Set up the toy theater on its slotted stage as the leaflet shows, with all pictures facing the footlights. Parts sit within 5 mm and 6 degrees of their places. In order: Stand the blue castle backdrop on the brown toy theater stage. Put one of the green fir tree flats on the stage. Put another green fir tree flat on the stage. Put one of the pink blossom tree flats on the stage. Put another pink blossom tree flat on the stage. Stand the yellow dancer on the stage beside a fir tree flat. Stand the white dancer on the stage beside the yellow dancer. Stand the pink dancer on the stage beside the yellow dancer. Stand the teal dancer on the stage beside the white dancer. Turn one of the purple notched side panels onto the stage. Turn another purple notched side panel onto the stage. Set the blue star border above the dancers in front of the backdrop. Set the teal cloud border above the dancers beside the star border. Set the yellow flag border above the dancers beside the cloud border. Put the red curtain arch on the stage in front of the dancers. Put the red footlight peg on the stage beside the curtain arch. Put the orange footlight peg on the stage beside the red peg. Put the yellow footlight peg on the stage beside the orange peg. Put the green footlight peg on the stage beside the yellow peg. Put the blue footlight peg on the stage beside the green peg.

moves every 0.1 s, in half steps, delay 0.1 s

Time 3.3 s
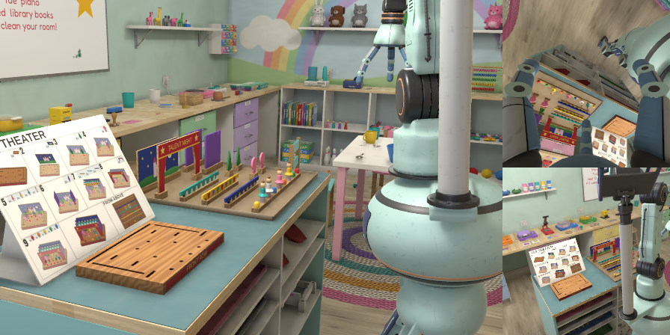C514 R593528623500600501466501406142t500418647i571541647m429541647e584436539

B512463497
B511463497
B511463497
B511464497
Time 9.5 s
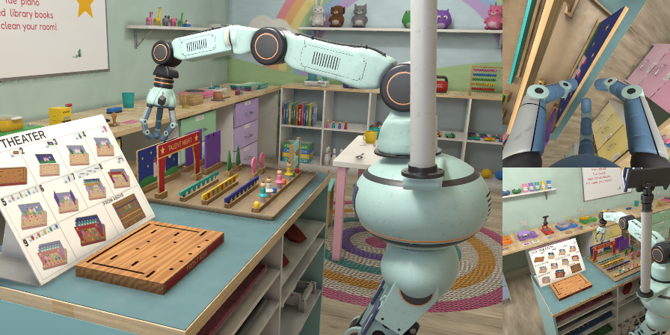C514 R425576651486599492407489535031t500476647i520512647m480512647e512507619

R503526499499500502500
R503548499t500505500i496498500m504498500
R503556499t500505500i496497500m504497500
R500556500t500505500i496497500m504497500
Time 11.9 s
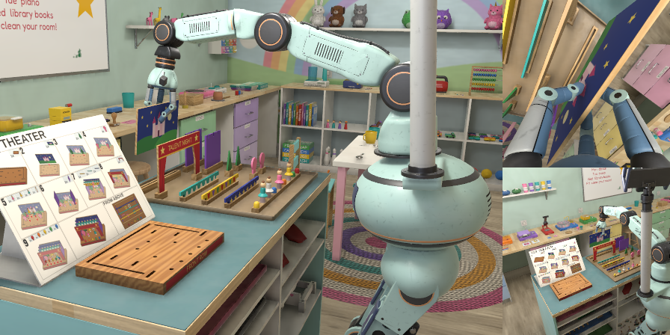C514 R426559648484598491407488535001t500488646i505504645m495504645e515496617

R519452417
R525472404499500497500
R531486400
R531498400499500497500
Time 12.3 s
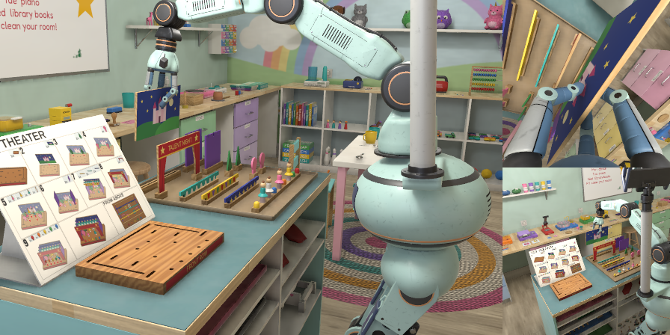C514 R430548631486599491407490536001t500488646i505504645m495504645e521478608

R531506400500500496500
R529510399
R524512399499498497500
R521514398499498497500
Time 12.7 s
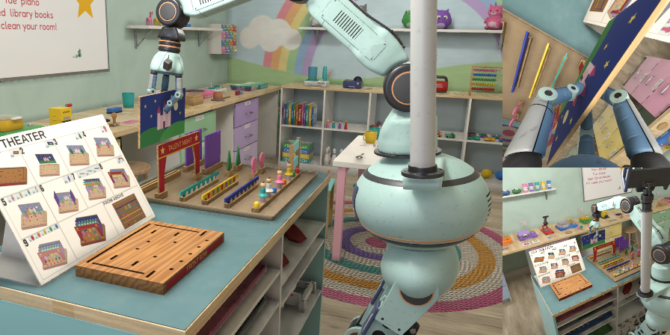C514 R437549609487599491407491536001t500488646i505504645m495504645e527466597

R514514397500500496500
R508514397
R499514397499500497500
R493514396499500497500
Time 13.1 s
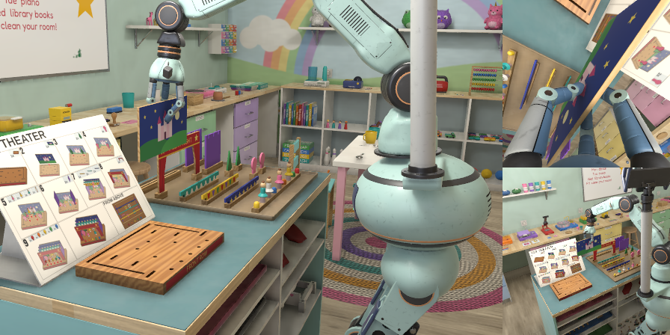C514 R440552586489599491407493536001t500488646i505504645m495504645e529463587

R484514397499500497500
R477516398499500497500
R473516401499500497500
R471516400
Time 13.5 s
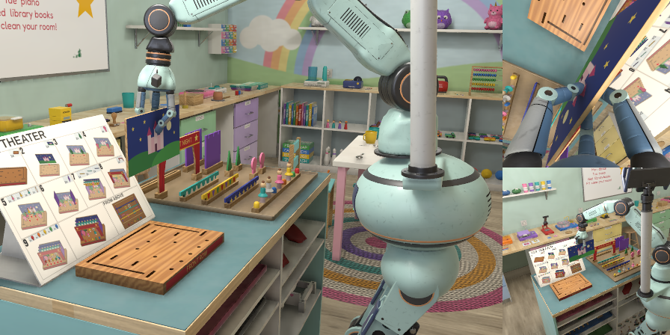C514 R437556564492599491407495536001t500488646i505504645m495504645e525467577

R469520401498500499500
R468528403
R468538408498500499500
R472546414499500497500
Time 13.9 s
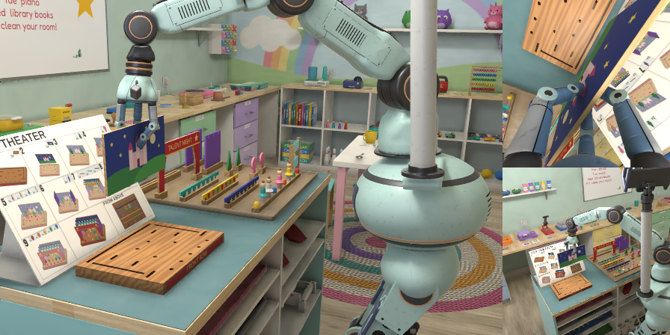C514 R431560542493599491407497536001t500488646i505504645m495504645e518479567

R479556428
R485564445
R492562468
R496556485
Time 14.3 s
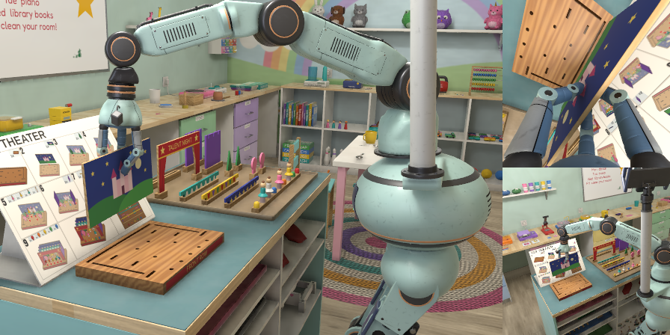C514 R426572526495599491407499536001t500488646i505504645m495504645e511495557

R497544497
R498534499
R500516500
R502504501
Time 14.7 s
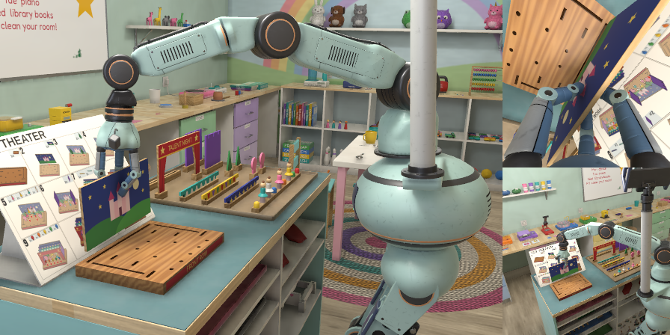C514 R425583524495599490407498536001t500488646i505504645m495504645e509501556

hold
hold
R500514500
R502526501499500502500
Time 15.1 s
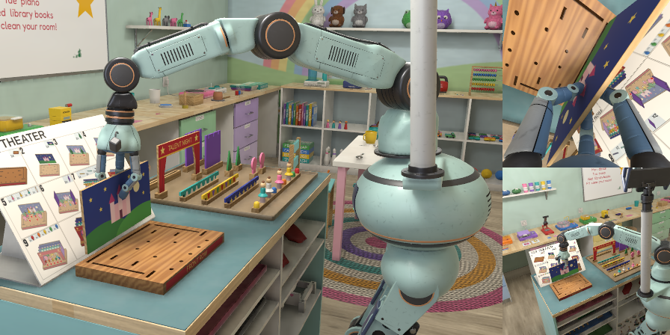C514 R426583524494599490407498536001t500488646i505504645m495504645e509501556

R504524502
R502510501
R500506500
R499504497
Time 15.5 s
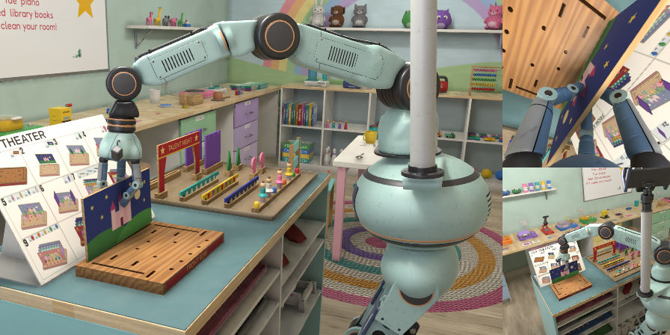C514 R426588524494599490407498536001t500488646i505504645m495504645e509501556

R499502497
hold
R500502500
R501504503497500501500
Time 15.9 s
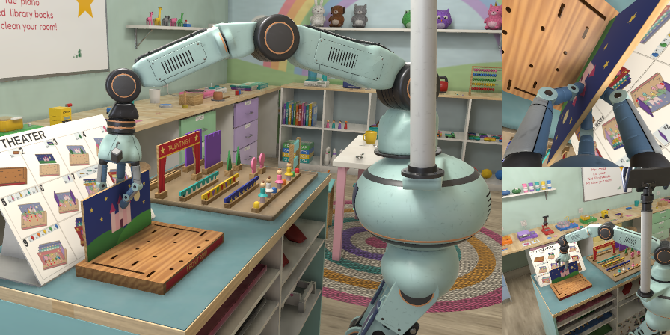C514 R426589523494599490407498536001t500488646i505504645m495504645e509502556

R501506503
R501504503497500501500
R501508503497500501500
R501510503
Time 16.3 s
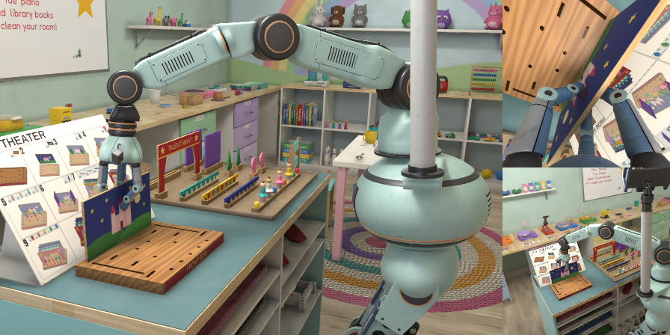C514 R426590524493599488407498536001t500488646i505504645m495504645e509501556

R500512500
R500510500
R500508500
R500506500
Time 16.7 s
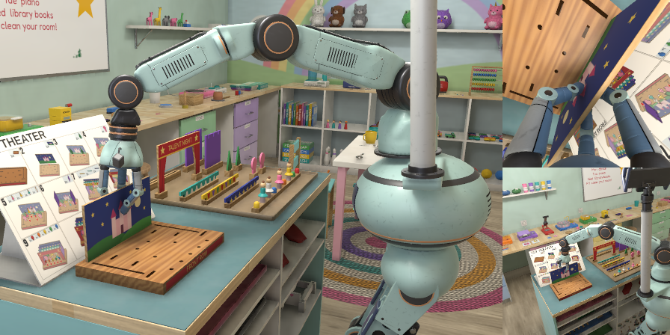C514 R426592524493599488407498536001t500488646i505504645m495504645e509502557

hold
hold
Rt500519488i478486481m522486482
Rt500508494i492494492m508494492
Rt500494500i509504500m491504500
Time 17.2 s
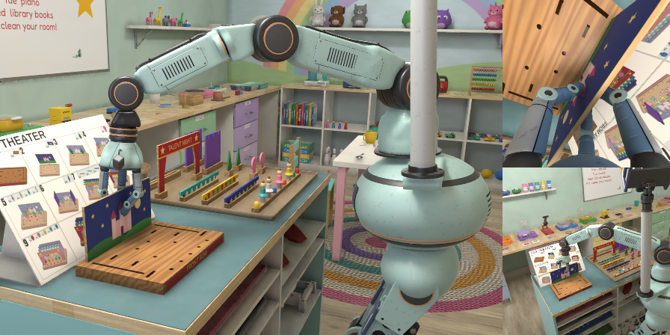C514 R426593524493599488407498536001t500488646i505504645m495504645e509502557

Rt500489501i515508502m485508502
Rt500489502
Rt500493501
Rt500498500
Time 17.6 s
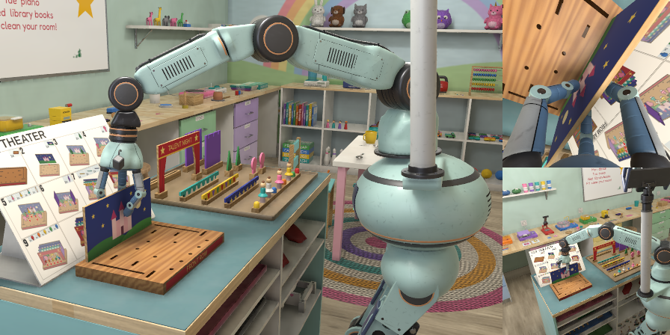C514 R426593524493599488407498536024t500478647i517510646m483510646e509502557

hold
R500490500
R500474500
R500454500
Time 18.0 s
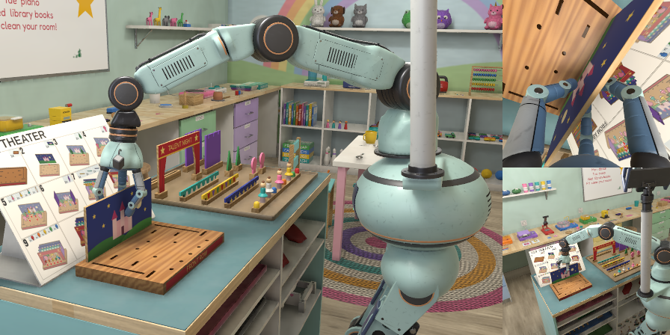C514 R426592524493599488407498536031t500476647i520512647m480512647e509502557

R502436501
R503422512
R512416533
R520430559
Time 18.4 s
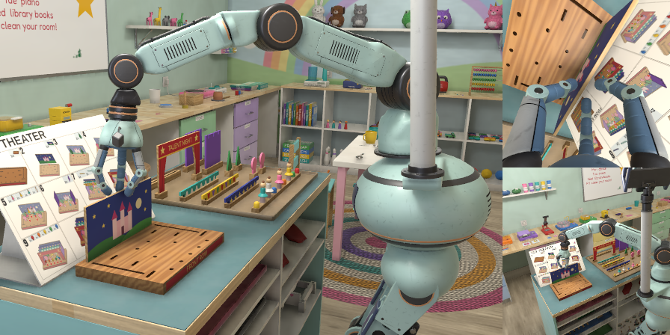C514 R426579525492599488407497536031t500476647i520512647m480512647e511495558

R529456584
R533484599
R535500605
R535506605
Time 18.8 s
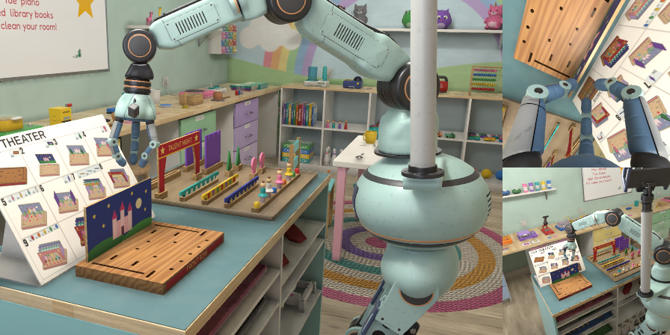C514 R432569542492599488407497536031t500476647i520512647m480512647e517479568

R535510605
R536510603501500498500
R536510603
R535510605
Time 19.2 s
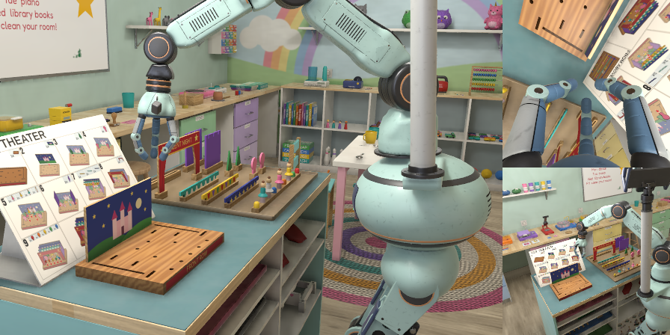C514 R440571565493599487407497536031t500476647i520512647m480512647e522471579

R535510605
R535510605
R534510602
R534512602
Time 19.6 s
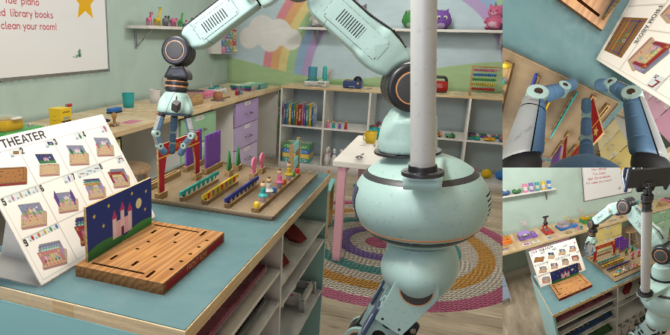C514 R447573588493599487407498536031t500476647i520512647m480512647e526466590

R535512605501500498500
R534510602
R535510605
R535510605
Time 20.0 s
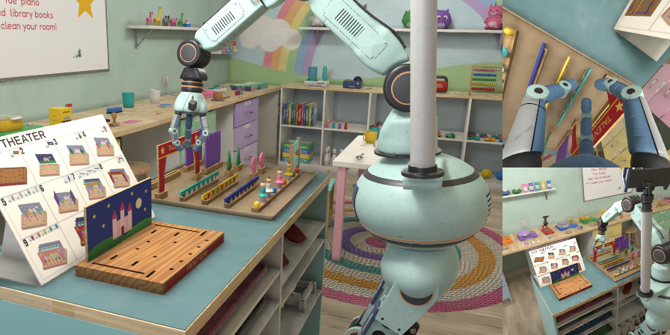C514 R455576611493599487407498536031t500476647i520512647m480512647e529466600

R535510605
R534510602500500500500
R534510602
R535510605
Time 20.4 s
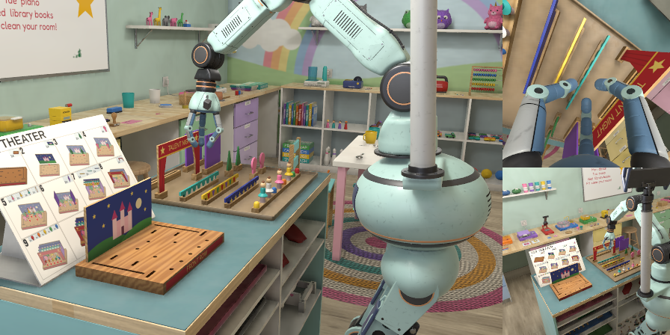C514 R462578634493599487407498536031t500476647i520512647m480512647e531467611

R534510602
R534512602
R534510602
R533512599
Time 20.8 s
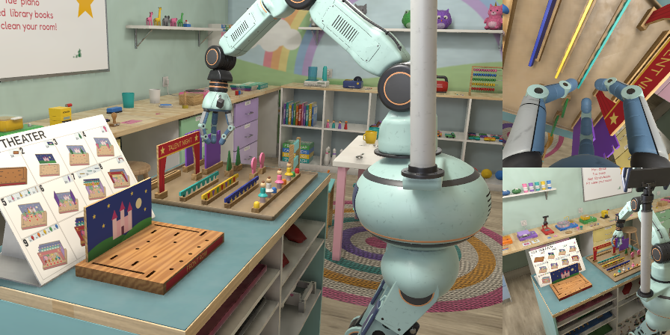C514 R470580657493599487407498536031t500476647i520512647m480512647e534471622

R533512595
R528518582
R521524566
R514528543
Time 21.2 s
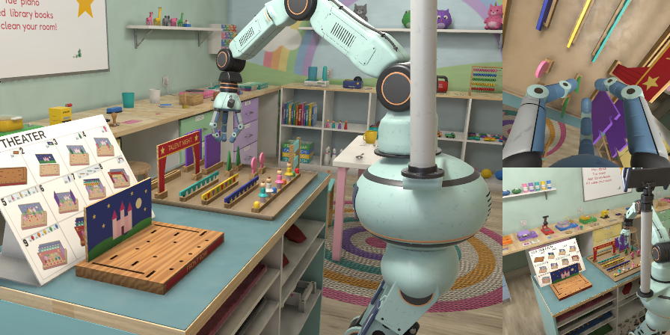C514 R477583677493599487407498536031t500476647i520512647m480512647e536478633

R506530520
R501524507
hold
hold
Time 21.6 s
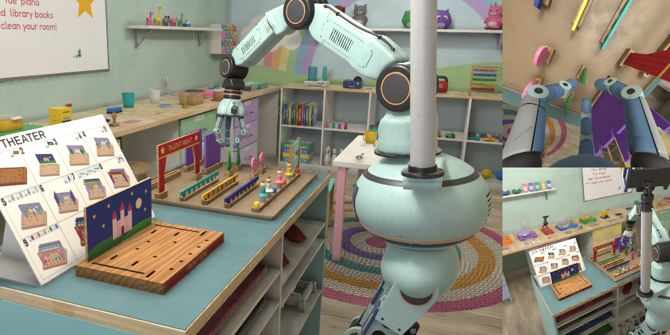C514 R479589683493599487407498536031t500476647i520512647m480512647e536484637

hold
hold
R500524500501500498500t500505500i495497500m504497500
R502550501
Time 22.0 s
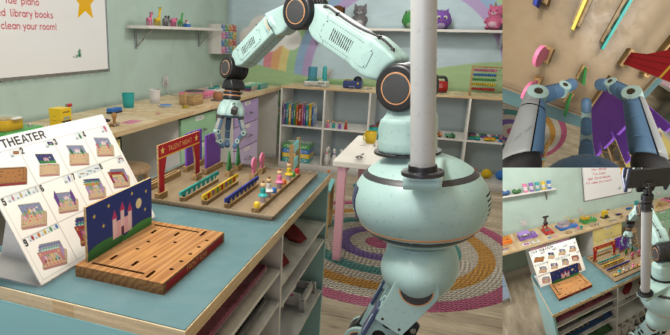C514 R479589684493599488407498536031t500476647i520512647m480512647e535483637

R499560502t500505500i495497500m504497500
R499552502t500505500i495497500m505497500
R500544500t500505500i495497500m505498500
R500534500t500505500i495497500m505498500
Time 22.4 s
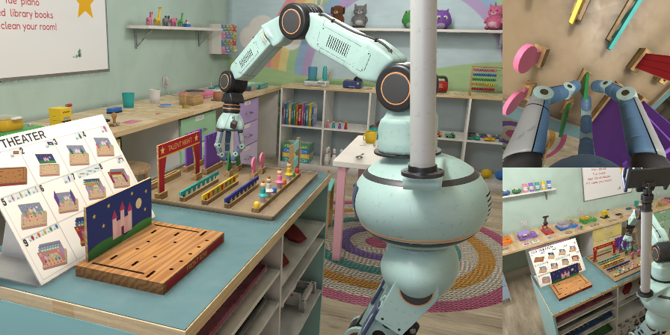C514 R479601684494599488407499536017t500483647i514508647m485508647e533490640

R500520500t500505500i495497499m505497500
Rt500503500i495497499m505497500
Rt500499500i495497500m505497500
Rt500499499m501499499
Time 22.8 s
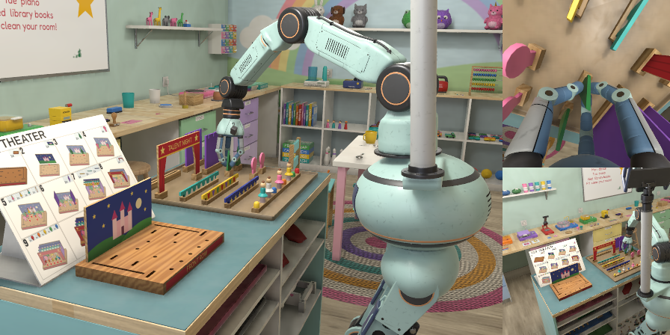C514 R479605684494599488407499536007t500486647i509506647m490506647e532493641

Rt500502499i497497499m502498499
Rt500507498i496497497m505497497
Rt500510496i493495494m509494495
R500496500
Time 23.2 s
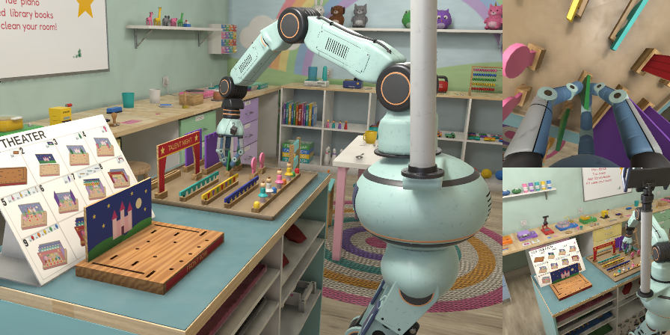C514 R479605684494599488407499536004t500487647i506505647m493505647e532493641

R500484500i493494495
R501468498
R500450491
R495440476
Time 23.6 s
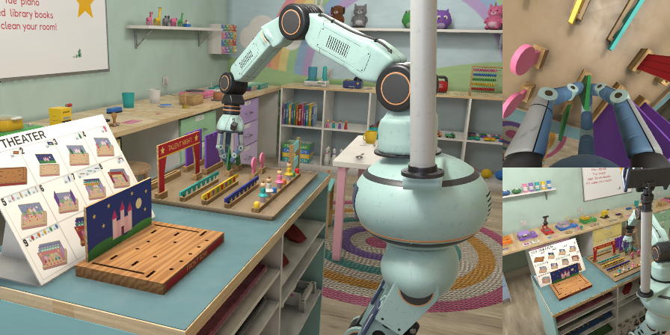C514 R479600683494599488407499536003t500487647i506505646m493505646e533491640

R489448445
R487462416501500503500
R487480400
R489490395501500503500
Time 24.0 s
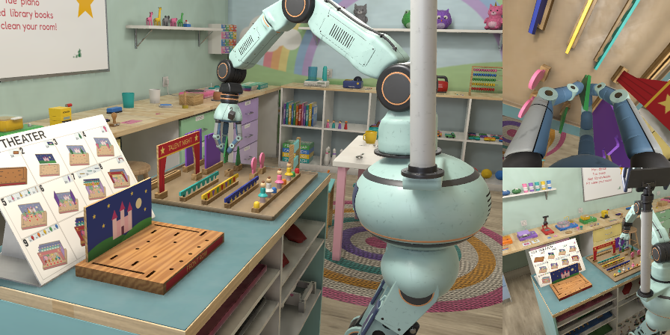C514 R477590670493599489407497536003t500487647i506505646m493505646e534479632

R493496392500500504500
R494498393
R497498392500500504500i494494496m506494496
R499498393
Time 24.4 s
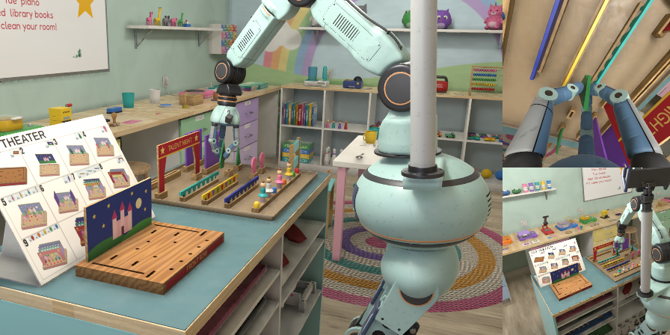C514 R475589646490599490407494536003t500487647i506505646m493505646e534469619

R497498392500498504500
R496498394500498504500
R495498395500500504500
R492498394500500504500
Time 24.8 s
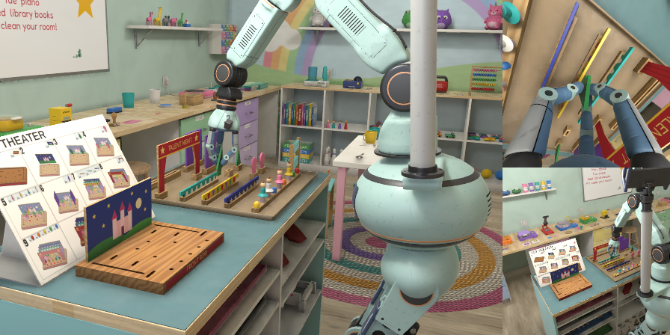C514 R474589623487599491407491535003t500487647i506505646m493505646e535462608

R488498392500500504500
R485498393500500504500
R480498395502500505500
R476496396502500505500
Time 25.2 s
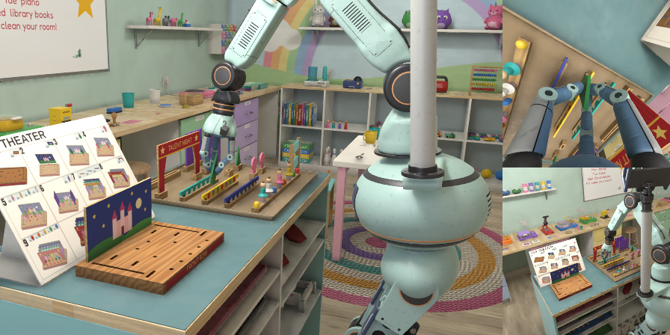C514 R471589599483598492407487535003t500487647i506505646m493505646e535459596

R470496398500500504500
R467498401499500506500
R463498401499500506500
R460498402500500504500
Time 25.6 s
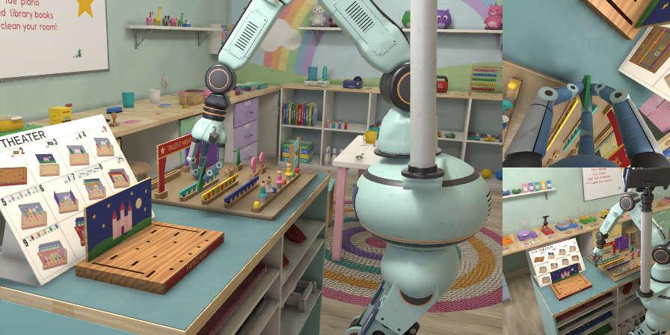C514 R465588576479598493408483535003t500487647i506505646m493505646e533459585

R456498405502500505500
R453498403
R452498405500500504500
R452498405499498506500m505493496
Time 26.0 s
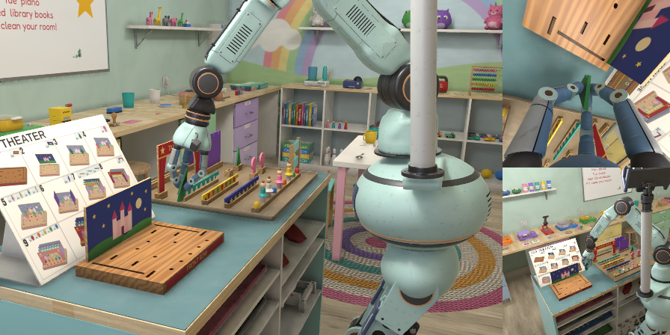C514 R455588555477597495409480535003t500487647i506505646m493505646e529463573

R451498407499498506500
R451498407500500504500
R450498404500500504500
R453498403500500504500
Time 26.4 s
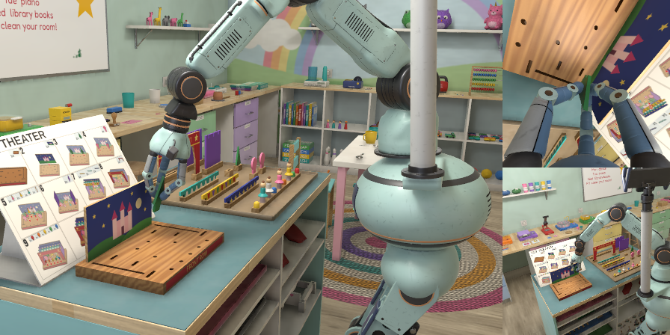C514 R444587534473596495409477535003t500487647i506505646m493504646e524471562

R455498404502500505500
R458502405t500509496i495493496
R463510410500500504500
R467520420
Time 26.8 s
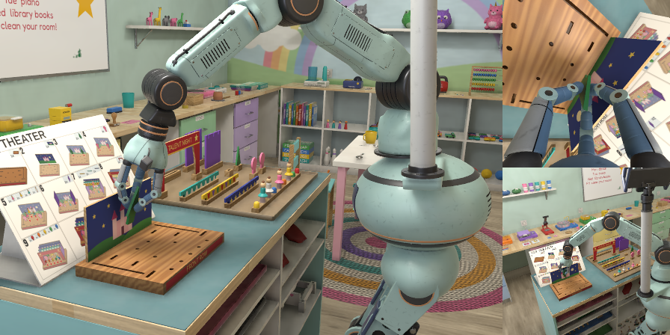C514 R434587513471596497410474534003t500487647i506504646m493504646e520482551

R479532443
R487542464
R495540482
R498532495499500502500
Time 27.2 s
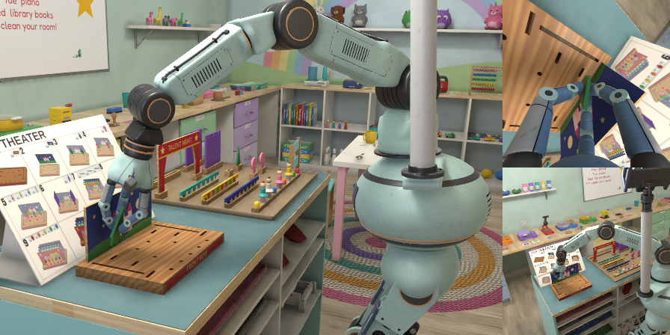C514 R430594502470595497410473534003t500487647i506504646m493504646e517495543

R499518502
Rm504494497
hold
hold
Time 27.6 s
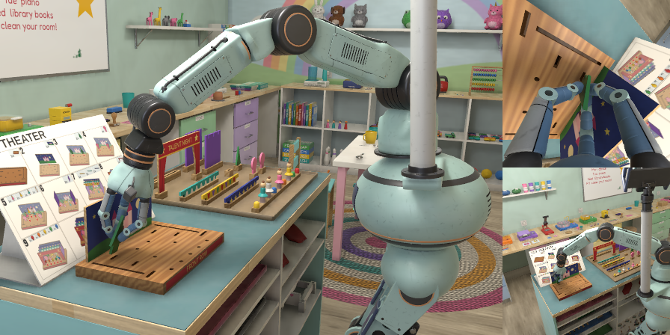C514 R430598502470595496410473535003t500487647i506504646m493504646e516498542

R501502498503498499500
R500506496506496496500
R500506496504498495500
R501506498
R500506500
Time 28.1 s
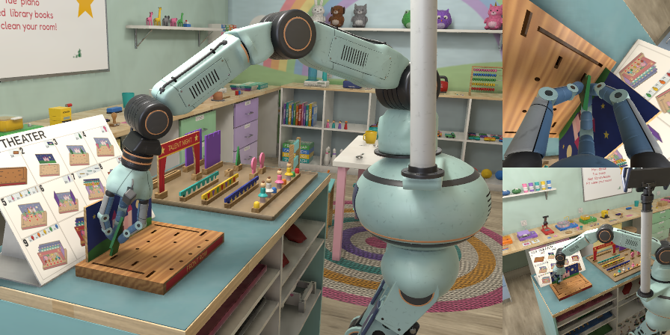C514 R430599501472596498409474532003t500487647i506504646m493504646e516500541

R500508500
R498506499
R497506501
R494506504
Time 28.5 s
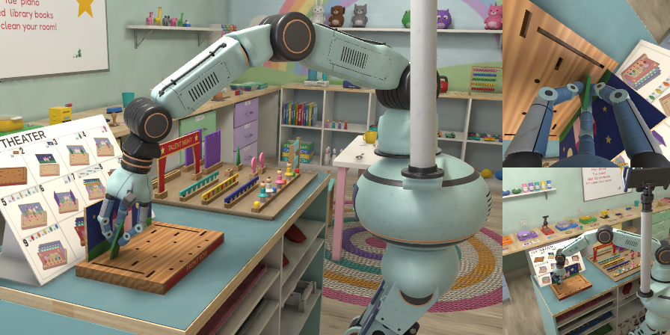C514 R430600501472596498409474533003t500487647i506504646m493504646e515501541

R489504506
R489506504
R489510504
R493512501
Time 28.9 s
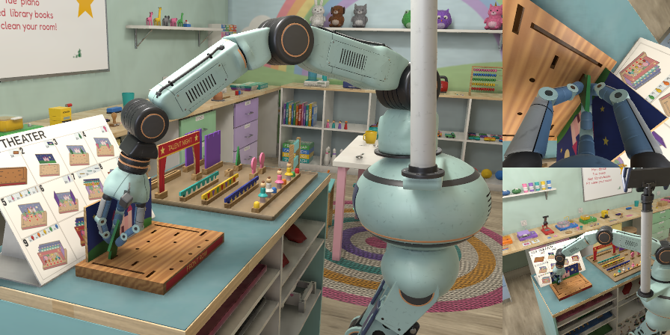C514 R428601502472596498409474533003t500487647i506504646m493504646e514503541

R497514501t500508496i493495495m508495495
R500518500
R498516499
Ri493495496
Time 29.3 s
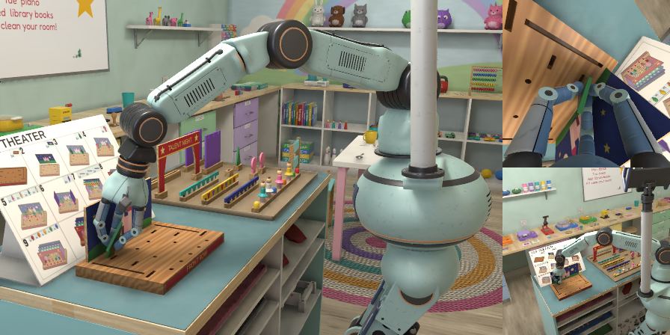C514 R428603502472596498409474533002t500487647i506505646m494505646e514506541

hold
hold
R500498500
R503494499
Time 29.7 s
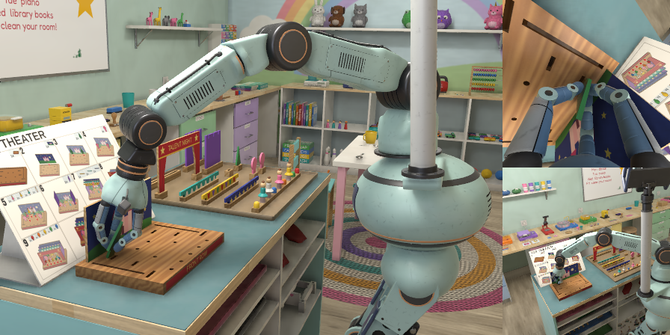C514 R427604502472596498409474533003t500487647i506505646m494505646e514506541

R505490498
R509488495
R508492497
hold
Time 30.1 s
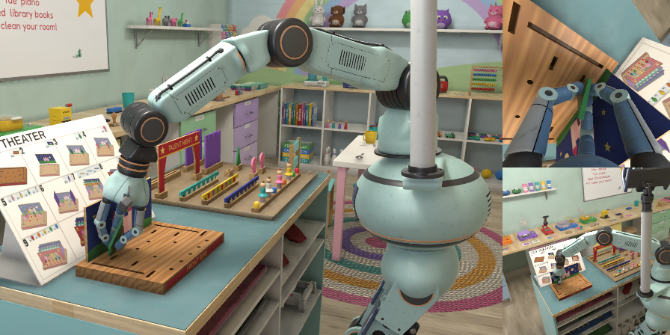C514 R429602501472596498409474533003t500487647i506505646m494505646e514504541

hold
hold
R497500501499500493500
R496500500498502484500
